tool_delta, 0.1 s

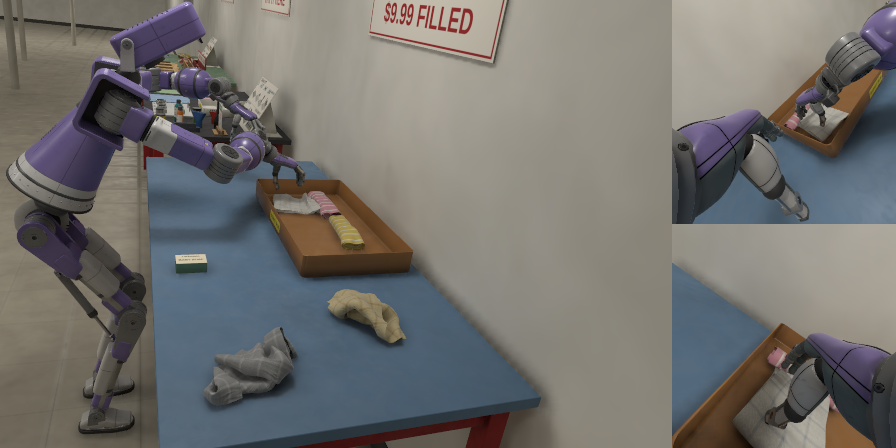R -103 621 1889, 18 98 13, 90 -22 38, 66, tips 15 6 125, 21 88 126, 4 86 125, -12 87 122. L -283 501 2013, 12 98 -13, -98 14 16, 96, tips 15 12 123, 21 -106 124, 4 -107 126, -13 -107 121. Base. Camera 694, 5 37 93, 99 -12 0

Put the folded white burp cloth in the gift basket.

R502498507498500500492t500504500i500496500m500495500r500495500 L500500500t500501500i500500500m500500500r500501500 B500500500
